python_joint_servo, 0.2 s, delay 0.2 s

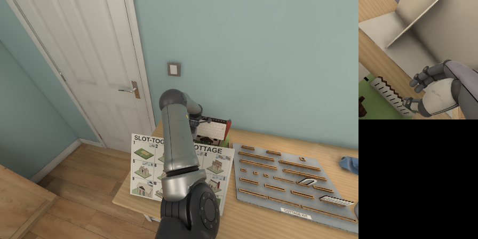R joints -44 128 107 79 -148 88 -13, 118 -524 84, 1 5 -100, 3 100 5, 18, tips 12 24 105, 20 54 105, 5 54 105, -8 34 55. Torso joints 757. Base. Head -75 40. Camera 73 -85 640, 20 -74 -64, -96 -27 0
arm.servo_j([-0.775, 2.229, 1.869, 1.384, -2.590, 1.534, -0.224])
arm.gripper.move(0.018)
arm.move_thumb(0.012, 0.024, 0.105)
arm.move_index(0.020, 0.054, 0.105)
arm.move_middle(0.005, 0.054, 0.105)
arm.move_ring(-0.008, 0.034, 0.055)
torso.move(0.757)
base.move(0.000, 0.000, 0.000)
head.move(-1.301, 0.698)

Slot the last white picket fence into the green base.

arm.servo_j([-0.636, 2.309, 1.604, 1.551, -2.581, 1.569, -0.468])
torso.move(0.758)
head.move(-1.299, 0.699)
